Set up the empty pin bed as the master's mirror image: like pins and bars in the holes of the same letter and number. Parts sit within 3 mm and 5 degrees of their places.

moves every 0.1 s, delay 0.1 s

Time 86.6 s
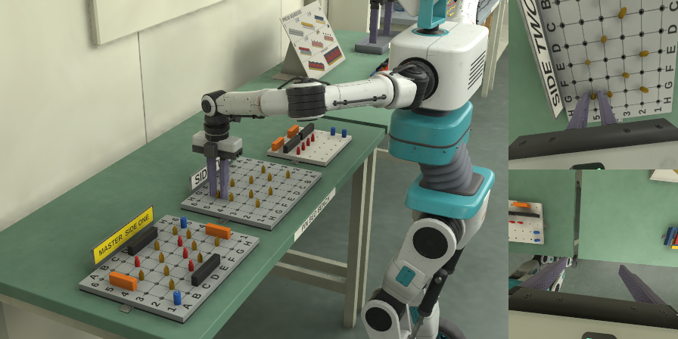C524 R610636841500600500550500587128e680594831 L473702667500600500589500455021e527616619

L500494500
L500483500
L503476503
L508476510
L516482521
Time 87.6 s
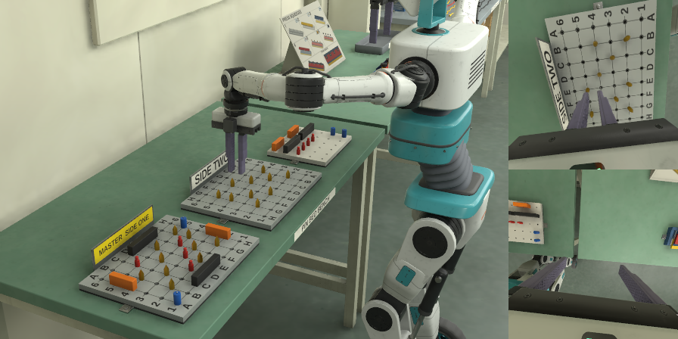C524 R610636841500600500550500587128e680594831 L487690685499600499589500455021e526610622

L533500541
L533500540
L533500540
L533500541
L532500541e492493535
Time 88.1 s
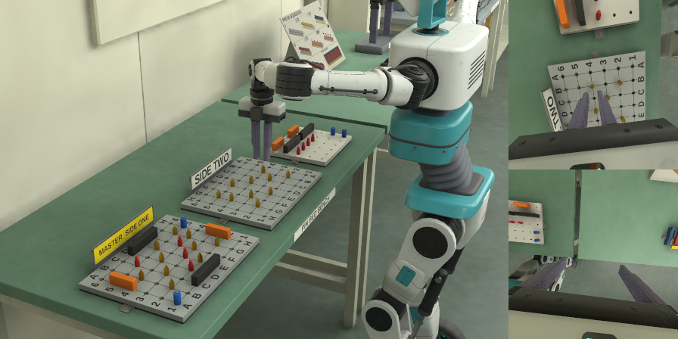C524 R610636841500600500550500587128e680594831 L505690707500600500589500455021e521608635

L532500540e494492538
L533499540
L533499541
L531501538
L527503534
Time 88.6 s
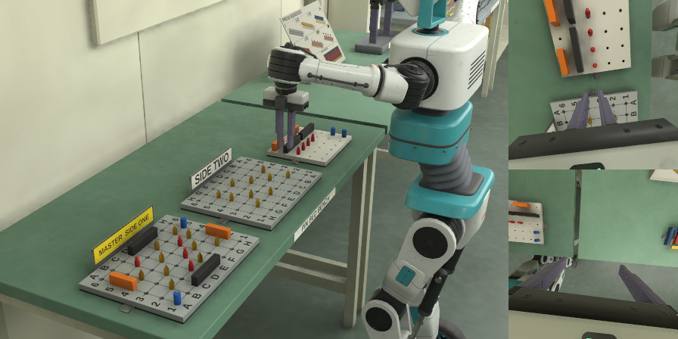C524 R610636841500600500550500587128e680594831 L523690729500600500589500455021e518605656

L520506525
L512508515
L505513506
L501519502
L500520500
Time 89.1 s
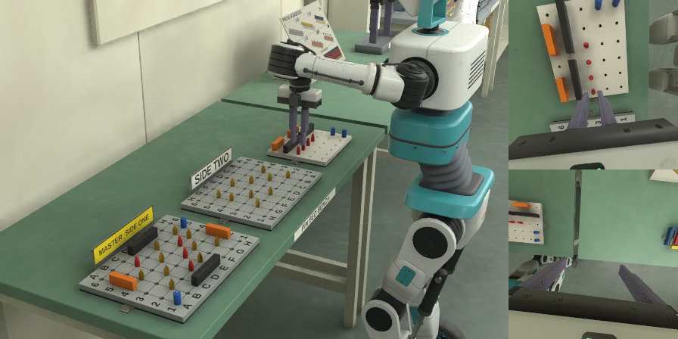C524 R610636841500600500550500587128e680594831 L533694741500600500589500455021e518607670

L500517500
L500511500
hold
hold
hold
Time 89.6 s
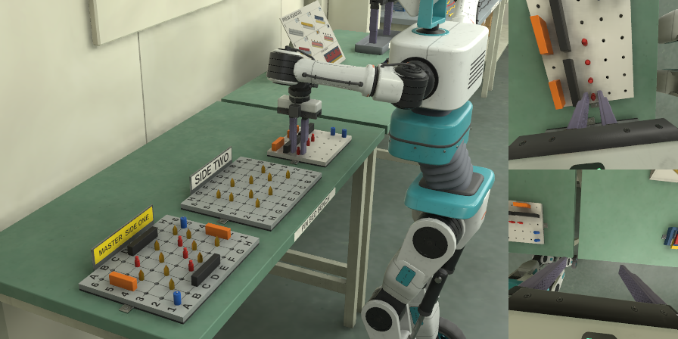C524 R610636841500600500550500587128e680594831 L533701741500600500589500455021e518611671

L499500500500500500479
hold
L500500500
hold
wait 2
L500494500e501493500
